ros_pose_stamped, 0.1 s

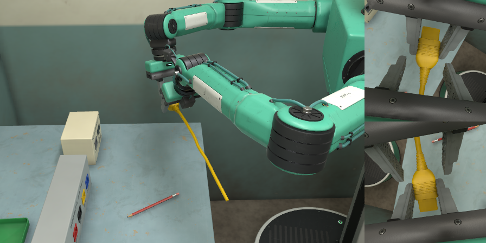R 595 169 1070, -17 24 -96, 82 57 -1, 33. L 578 195 1070, 32 -48 -82, -82 -57 2, 58. Camera 380 1184 1709, 15 -81 -57, -98 -18 0
right_pose: {position: {x: 0.5955, y: 0.1686, z: 1.0699}, orientation: {x: -0.457, y: -0.877, z: -0.066, w: 0.133}}
right_gripper: {position: 0.0329}
left_pose: {position: {x: 0.5778, y: 0.1954, z: 1.0698}, orientation: {x: 0.845, y: -0.441, z: 0.265, w: 0.147}}
left_gripper: {position: 0.0580}

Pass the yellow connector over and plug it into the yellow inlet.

right_pose: {position: {x: 0.5950, y: 0.1685, z: 1.0705}, orientation: {x: -0.457, y: -0.877, z: -0.066, w: 0.133}}
right_gripper: {position: 0.0000}
left_pose: {position: {x: 0.5815, y: 0.1895, z: 1.0608}, orientation: {x: 0.847, y: -0.437, z: 0.265, w: 0.147}}
